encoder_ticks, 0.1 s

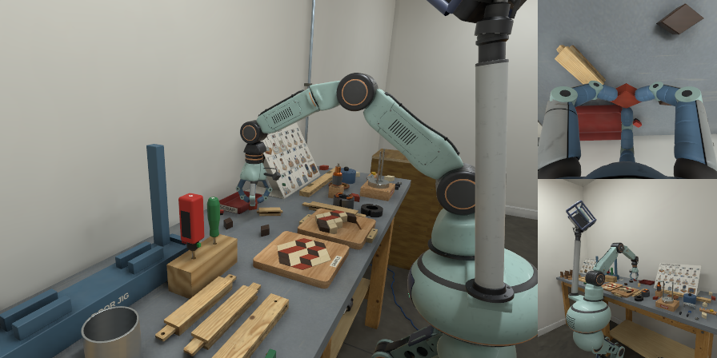R joints -4 36 74 -1 60 -53, 578 37 63, 0 0 -100, 55 83 0, 28, tips 0 -24 132, 18 10 132, -19 11 132. Torso joints 233. Base. Camera 21 1004 487, 44 -85 -29, -89 -46 2
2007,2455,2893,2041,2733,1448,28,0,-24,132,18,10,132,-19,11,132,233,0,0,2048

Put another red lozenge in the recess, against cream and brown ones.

2024,2378,3022,2046,2686,1519,13,0,-22,131,15,9,130,-16,9,130,233,0,0,2048
